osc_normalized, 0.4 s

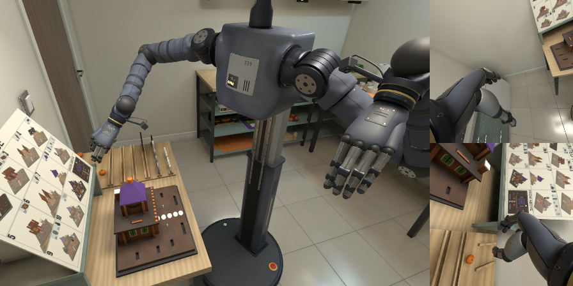R 507 -357 162, 28 -37 -88, 80 60 1, 43, tips 15 18 124, 24 76 126, 7 76 125, -10 41 66, -22 39 59. L 287 426 448, 0 0 -100, -100 0 0, 96, tips 15 12 123, 21 -106 124, 4 -106 125, -13 -107 122, -28 -104 102. Base. Camera 720 514 731, -58 -61 -54, -73 68 3

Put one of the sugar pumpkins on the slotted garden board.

[-0.013, -0.401, -0.461, -0.139, -0.108, 0.298, 0.10, 0.000, 0.000, 0.000, 0.000, 0.000, 0.000, 0.000, 0.000, 0.000, 0.000, 0.000, 0.000, 0.000, 0.000, 0.000, 0.000, 0.000, 0.000, 0.000, 0.000, 0.000, -1.00, 0.000, 0.000, 0.000, 0.000, 0.000, 0.000, 0.000, 0.000, 0.000, 0.000, 0.000, 0.000, 0.000, 0.000, 0.000, 0.000, 0.000, 0.000]
